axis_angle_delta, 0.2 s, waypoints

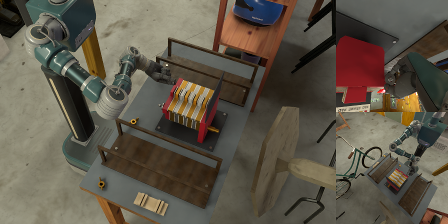R 478 92 950, 100 -1 0, 0 41 -91, 15, tips 15 26 124, 15 67 125, 6 45 63, -10 43 55, -22 42 51. Base. Camera 834 -763 2048, -23 52 -82, 91 41 0

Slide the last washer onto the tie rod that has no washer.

position: 0.5 0.0 0.0; gripper: 0.0; thumb: 0.1 1.4 -0.3; index: 0.2 -1.3 -0.3; middle: 0.0 0.0 0.0; ring: 0.0 0.0 0.0; little: 0.0 0.0 0.0
base: 0.0 0.0 0.0
